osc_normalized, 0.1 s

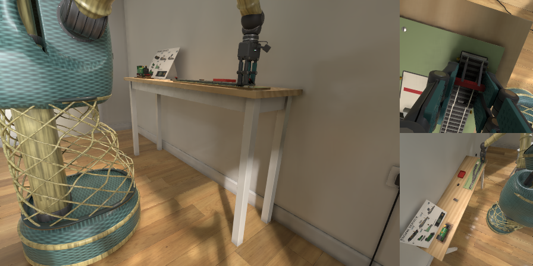R 599 -532 835, 0 0 -100, -100 0 0, 31. Base. Camera -78 -1081 855, 59 75 -29, 79 -61 4

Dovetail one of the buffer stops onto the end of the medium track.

[0.002, -0.002, -0.013, 0.000, 0.000, 0.000, 0.61, 0.000, 0.000, 0.000]
